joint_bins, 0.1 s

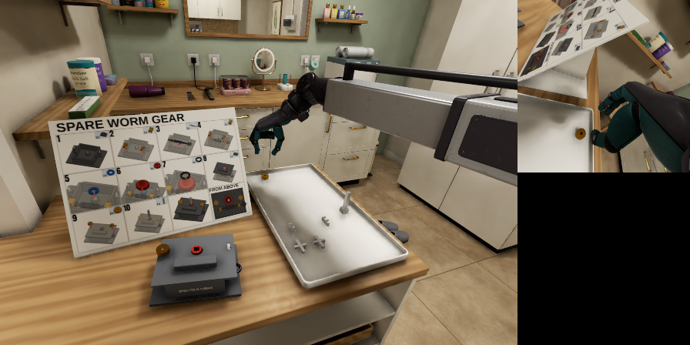R joints -29 87 267 34 -65 -65, 704 484 958, 4 3 -100, 8 100 4, 38, tips 15 21 122, 24 74 123, 6 74 123, -9 31 79, -18 32 70. Torso joints 696. Base. Camera -37 476 1297, 87 3 -50, 6 -100 4

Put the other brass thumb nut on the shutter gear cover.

129 126 133 130 126 122 104 128 128 128 128 128 128 128 128 128 128 128 128 128 128 128 128 128 128 128
